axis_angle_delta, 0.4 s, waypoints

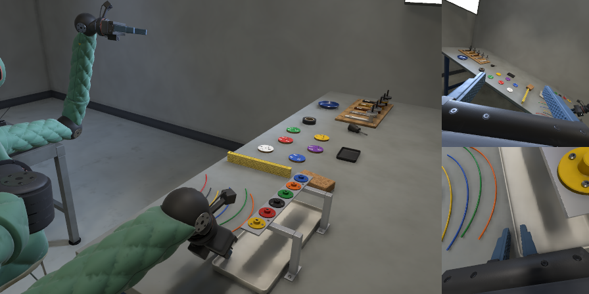R 300 -681 872, 58 3 -82, 6 -100 0, 20. L 706 59 1256, 47 -88 -7, -87 -48 15, 110. Camera -203 -1061 1408, 72 56 -41, 62 -78 2

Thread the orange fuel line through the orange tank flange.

right position: 0.0 0.2 1.7; rotation: 0.14 0.12 -0.98 0.3
left position: 0.0 0.0 0.0; rotation: -0.75 -0.66 0.00 0.1
